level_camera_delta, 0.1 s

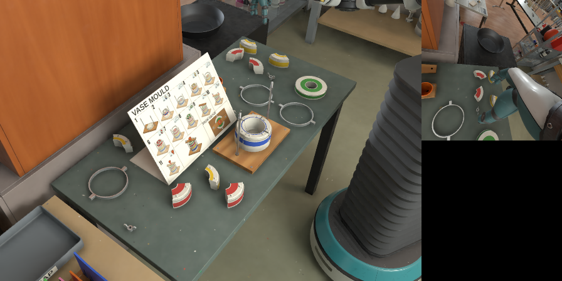R 195 833 1479, -2 99 -16, -33 14 93, 88, tips 15 -5 125, 23 98 125, 6 98 125, -10 40 66, -21 39 60. Base. Camera 1148, 0 72 69, 100 0 0

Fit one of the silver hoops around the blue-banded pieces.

R500519491501488500500t500500500i500500500m500500500r500500500l500500500
